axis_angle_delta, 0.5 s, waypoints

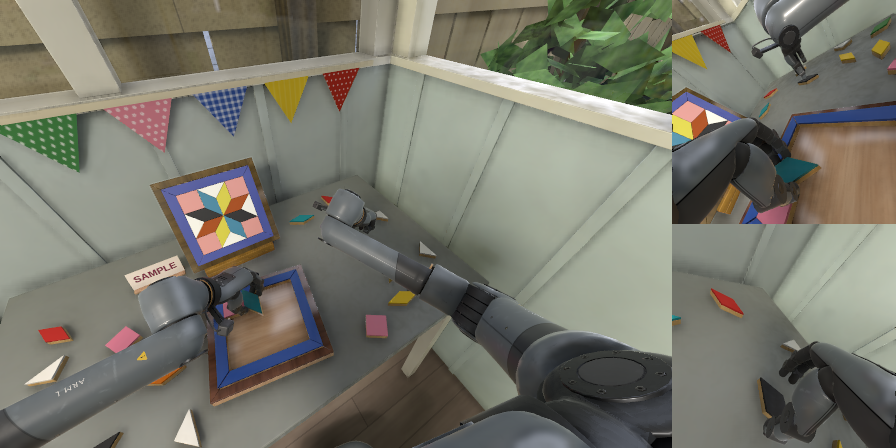R 639 -257 45, 0 0 -100, 61 -79 0, 60, tips 16 8 124, 27 84 125, 6 85 125, -13 40 66. L 494 79 66, 7 -6 -100, -78 62 -9, 33, tips 17 -23 123, 26 -72 124, 6 -72 124, -13 -41 60. Base. Camera 128 -25 625, 69 -22 -69, -30 -95 0

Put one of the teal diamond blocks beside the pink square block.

right position: 0.0 0.0 0.0; gripper: 6.0; thumb: 0.0 0.0 0.0; index: 0.1 0.0 0.0; middle: 0.0 0.0 0.0; ring: 0.0 0.0 -0.1
left position: 0.2 0.3 -2.2; rotation: 0.68 0.55 -0.48 2.1; gripper: 1.8; thumb: 0.0 -0.3 0.0; index: 0.0 0.2 0.0; middle: 0.0 0.2 0.0; ring: 0.0 0.0 0.0
